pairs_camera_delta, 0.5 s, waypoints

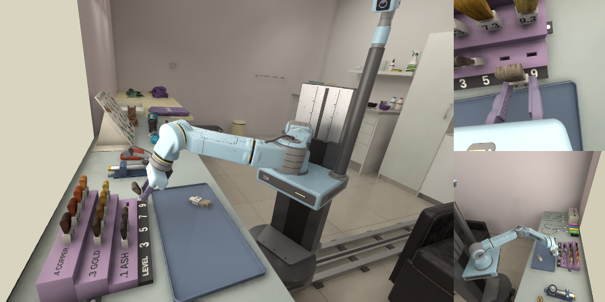R -249 116 658, -55 82 16, -40 -42 82, 28. Base. Camera 1215, 9 -93 -35

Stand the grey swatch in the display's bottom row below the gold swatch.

position x=-24 y=+21 z=-36 rotation rx=-15.1 ry=-8.6 rz=+23.7 grip=-8 | base forward=+0 left=+0 turn_left=+0.0
